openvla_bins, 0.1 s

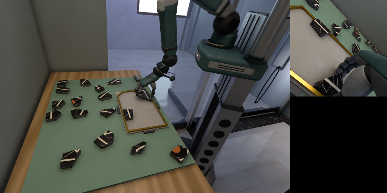R 4 -6 858, -8 80 60, -96 9 -25, 58, tips 15 10 125, 21 82 125, 4 83 126. Base. Camera 515, 11 -82 -56

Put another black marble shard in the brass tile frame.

128 128 128 128 128 128 157 128 128 128 128 127 128 128 127 128 128 128 128
